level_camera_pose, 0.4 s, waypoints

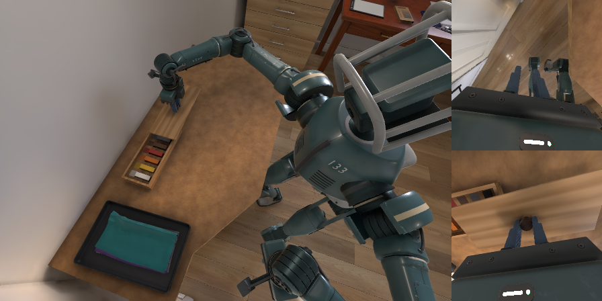R -175 708 591, 1 100 1, 29 -1 96, 23. L 139 626 -3, 0 100 0, -16 0 99, 24. Base. Camera 808, 4 88 48, 100 -5 0
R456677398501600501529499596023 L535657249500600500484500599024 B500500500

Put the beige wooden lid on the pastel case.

R439678362501600501532499595015
